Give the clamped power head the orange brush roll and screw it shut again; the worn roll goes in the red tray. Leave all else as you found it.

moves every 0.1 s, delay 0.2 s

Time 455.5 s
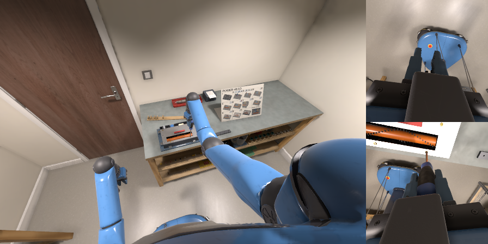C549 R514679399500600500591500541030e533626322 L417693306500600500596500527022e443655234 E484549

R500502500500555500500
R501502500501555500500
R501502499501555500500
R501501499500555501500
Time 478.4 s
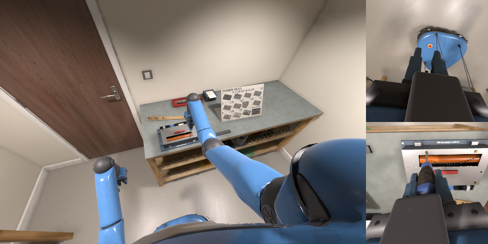C549 R515680399500600500410500456030e533627321 L417693306500600500596500527022e443655234 E484549

R500494500500472500500
R500497500500453500500
R501498500500445500500
R501499500500444500500
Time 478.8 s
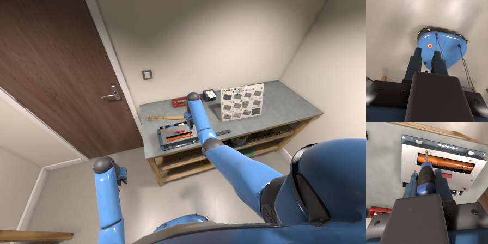C549 R515679399500600500435500424030e533627321 L417693306500600500596500528022e443655233 E484549

R500499501500444500500
R500499501500444500500
R500499500500444500500
R500500499500444500500
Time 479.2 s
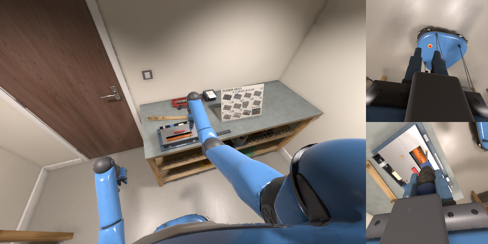C549 R515678399499600500515500401030e533627322 L417693306500600500596500527022e443655233 E484549

R500500500500444499500
R500500500500444499500
R499499500500443500500
R499499500500443500500
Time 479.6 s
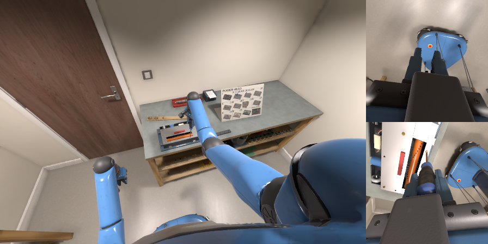C549 R515679399500600500585500447030e533626322 L417693306500600500596500528022e443655233 E484549

R500499500500444500500
R500500499500444500500
R500500499500444499500
R500499499500444499500
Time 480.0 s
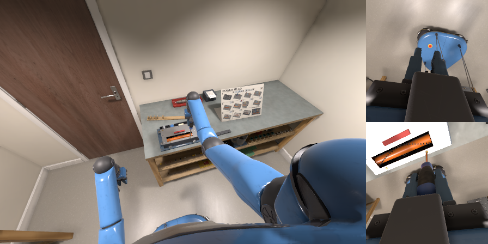C549 R514679399500600500595500530030e533626322 L417693306500600500596500527022e443655233 E484549

R499499500500444500500
R499499500500444500500
R500499499500443499500
R500500499500443499500
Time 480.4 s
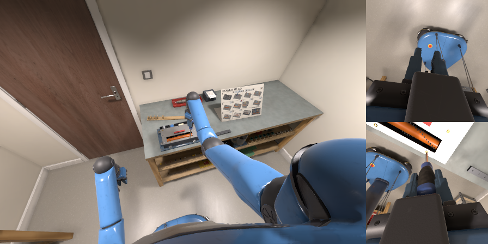C549 R514678399501600500540500592030e533626322 L417693306500600500596500527022e443655233 E484549

R500500499500444500500
R500500499500448500500
R501503499500468500500
R500506500500493500500
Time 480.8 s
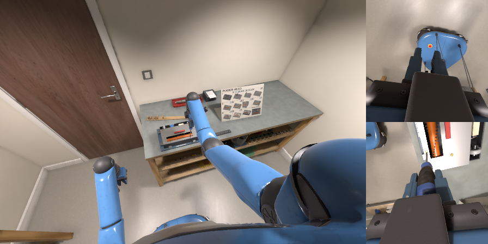C549 R514679399501600500458500591030e533627321 L417693306500600500596500527022e443655233 E484549

R500505500500519500500
R500502500500539500500
R500502500500548500500
R500502500500550500500
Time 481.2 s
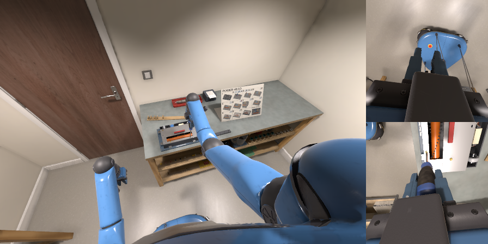C549 R514680399501600500478500598030e533627322 L417693306500600500596500528022e443655234 E484549

R500502500500551500500
R501502500500551500500
R501502500500550501500
R501502500500551501500
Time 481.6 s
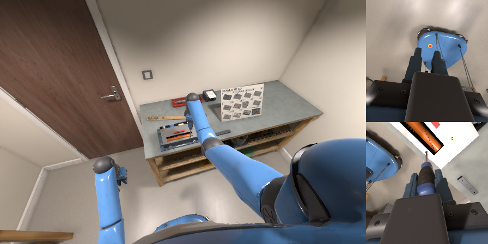C549 R514680399501600500551499586030e533627322 L417693306500600500596500527022e443655233 E484549

R500501500500551500500
R500501500500547500500
R500501500500529500500
hold
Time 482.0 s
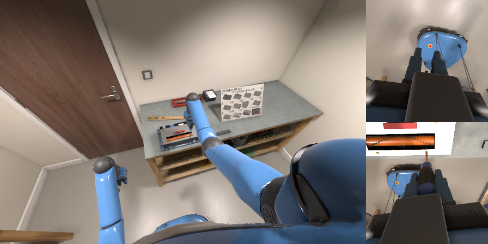C549 R514680399501600500596499528030e533626322 L417693306500600500596500528022e443655233 E484549

hold
hold
R500501500500515500500
R501501500500529500500
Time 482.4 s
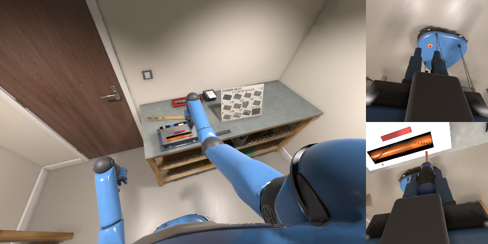C549 R514680399501600500598499520030e533626322 L417693306500600500596500527022e443655233 E484549

R501501500500534501500
R501501500500533501500
R500501500500521500500
hold
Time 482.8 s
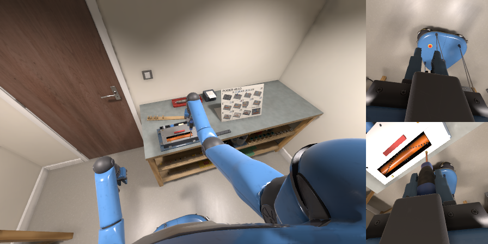C549 R515680399500600499597500475030e533626322 L417693306500600500596500528022e443655233 E484549

hold
R500500500500497500500
R500500500500492500500
hold
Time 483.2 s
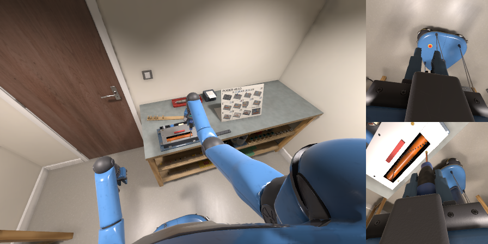C549 R515680399500600499596499471030e533626322 L417693306500600500596500527022e443655233 E484549

R500499499500498500500
hold
hold
R500492500
